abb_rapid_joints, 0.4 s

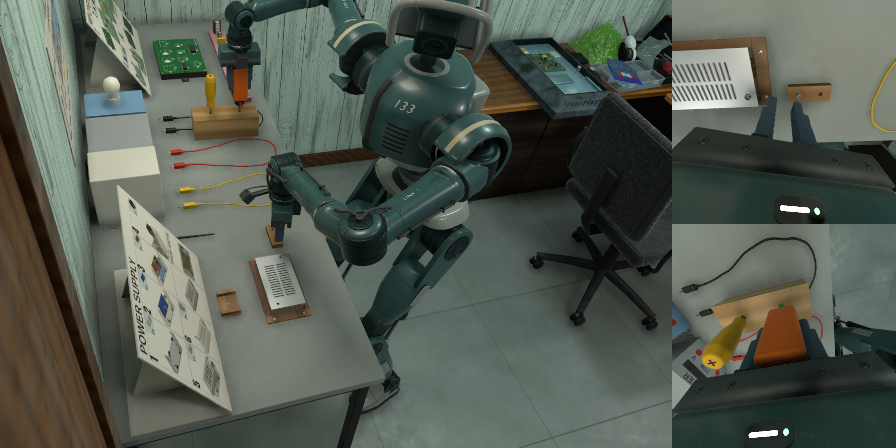R joints 80 114 -84 120 92 -85 -69, 241 -506 164, -1 0 -100, -97 25 1, 42. L joints 82 13 -101 104 78 -79 65, 359 -18 64, 1 0 -100, -46 -89 0, 21. Torso joints 402. Base. Camera 878 861 1129, -44 -56 -70, -85 51 12
T_ROB_R: MoveAbsJ [79.9,114.2,-84.4,120.4,92.0,-85.2,-69.0], vmax, fine, tool0;
T_ROB_R: g_MoveTo 41.8;
T_ROB_L: MoveAbsJ [81.9,12.7,-101.0,104.0,78.4,-79.4,65.4], vmax, fine, tool0;
T_ROB_L: g_MoveTo 21.2;
Set_torso [402.1];
Set_base [0.0,0.0,0.0];

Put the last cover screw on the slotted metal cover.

T_ROB_R: g_MoveTo 28.2;
T_ROB_L: MoveAbsJ [80.7,8.3,-101.1,101.1,77.9,-79.8,67.1], vmax, fine, tool0;
T_ROB_L: g_MoveTo 30.3;
Set_base [0.0,0.2,0.0];
